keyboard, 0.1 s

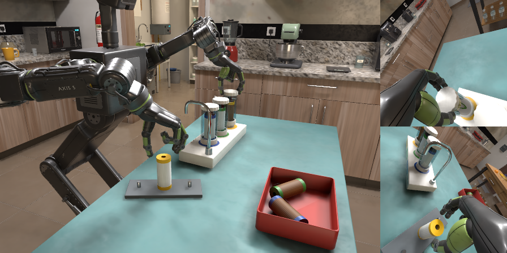R -67 311 660, -1 100 0, 90 1 43, 54, tips 15 12 124, 24 82 126, 7 81 125, -10 40 66, -21 39 59. L 152 250 1051, -1 100 0, -94 -1 -33, 50, tips 15 -15 124, 24 -80 126, 7 -80 125, -10 -43 56, -22 -42 51. Base. Camera 432, 0 35 94, 100 -1 0

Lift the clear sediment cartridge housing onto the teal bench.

L> q5 x15
